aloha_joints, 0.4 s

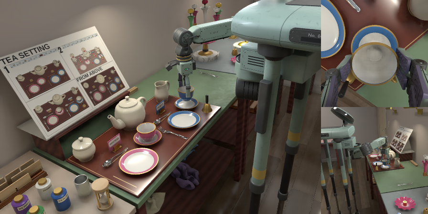R joints 69 109 -72 134 -64 89 11, 544 17 92, 0 0 -100, 83 -56 0, 71. Torso joints 544. Base. Camera -219 843 643, 66 -57 -49, -69 -72 -9
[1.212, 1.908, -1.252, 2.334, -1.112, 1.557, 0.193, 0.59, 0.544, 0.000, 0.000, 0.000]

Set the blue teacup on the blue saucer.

[1.208, 1.897, -1.283, 2.346, -1.142, 1.538, 0.197, 0.51, 0.544, 0.000, 0.000, 0.000]
